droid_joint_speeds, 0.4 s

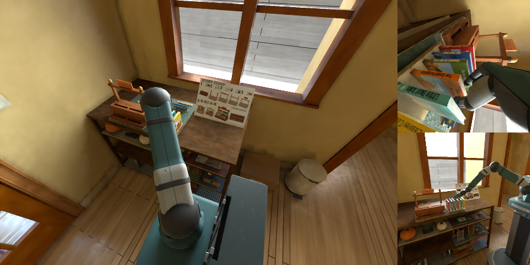R joints 54 52 86 -12 -56, 473 -592 142, -14 -65 -75, 98 -21 0, 11, tips 15 28 124, 15 66 126, 6 43 74. Torso joints 736. Base. Head -70 47. Camera -33 98 843, 23 -64 -73, -94 -34 0

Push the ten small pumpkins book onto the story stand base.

[0.00, 0.00, 0.00, 0.00, 0.00, 0.96, 0.000, 0.012, 0.000, 0.000, -0.015, 0.000, 0.000, 0.000, 0.000, 0.000, 0.000, 0.000, 0.000, 0.00, 0.00]
